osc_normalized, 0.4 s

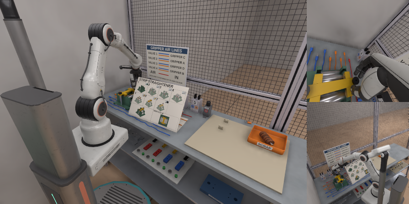R 683 156 141, 0 -1 -100, 81 59 -1, 36, tips 22 38 176, 34 95 178, 9 96 178, -14 57 94, -31 55 84. Base. Camera -408 -561 640, 80 39 -45, 43 -90 -2

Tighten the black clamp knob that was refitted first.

[-0.002, 0.001, 0.001, 0.000, 0.000, 0.000, 0.55, -0.006, 0.019, -0.002, 0.000, -0.027, 0.000, 0.001, -0.027, 0.004, 0.000, 0.000, 0.000, 0.000, 0.000, 0.000, 0.000, 0.000, 0.000]
